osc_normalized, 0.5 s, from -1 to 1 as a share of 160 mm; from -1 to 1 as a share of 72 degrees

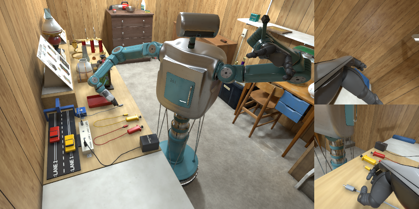R 297 -395 46, -47 10 -87, 29 96 -4, 12, tips 18 28 107, 17 66 108, 7 44 74. L 410 422 658, 99 -14 -7, -13 -98 14, 96, tips 15 12 123, 21 -106 124, 4 -106 125. Base. Camera 1036 458 871, -67 -45 -59, -60 80 7

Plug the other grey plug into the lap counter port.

[-0.092, 0.005, -0.050, 0.045, 0.052, 0.029, 0.73, 0.000, 0.000, 0.000, 0.000, 0.000, 0.000, 0.000, 0.000, 0.000, 0.000, 0.000, 0.000, 0.000, 0.000, 0.000, -1.00, 0.000, 0.000, 0.000, 0.000, 0.000, 0.000, 0.000, 0.000, 0.000, 0.000, 0.000, 0.000]
